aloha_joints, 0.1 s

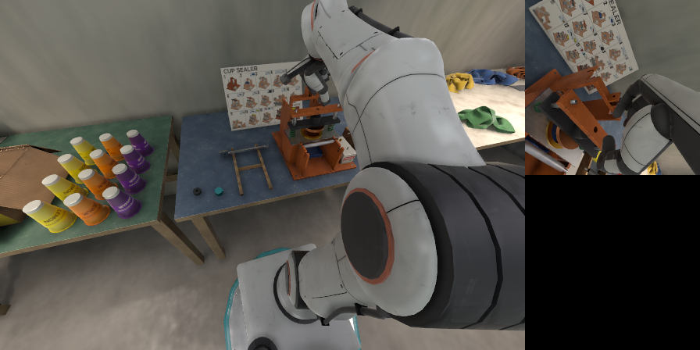R joints 16 -11 100 -33 54 -32, 559 -219 281, 0 -51 -86, 100 -2 2, 24, tips 24 35 154, 24 97 156, 9 63 98, -14 58 86, -31 57 77. Torso joints 265. Base. Head -15 50. Camera 15 136 587, 62 -17 -77, -26 -97 0
[0.281, -0.199, 1.753, -0.576, 0.950, -0.567, 0.18, 0.024, 0.035, 0.154, 0.024, 0.097, 0.156, 0.009, 0.063, 0.098, -0.014, 0.058, 0.086, -0.031, 0.057, 0.077, 0.265, 0.000, 0.000, 0.000, -0.261, 0.874]

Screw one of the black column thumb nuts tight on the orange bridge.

[0.256, -0.202, 1.701, -0.605, 1.026, -0.583, 0.18, 0.024, 0.035, 0.154, 0.024, 0.097, 0.156, 0.009, 0.062, 0.103, -0.014, 0.058, 0.088, -0.030, 0.055, 0.083, 0.265, 0.000, 0.000, 0.000, -0.259, 0.873]
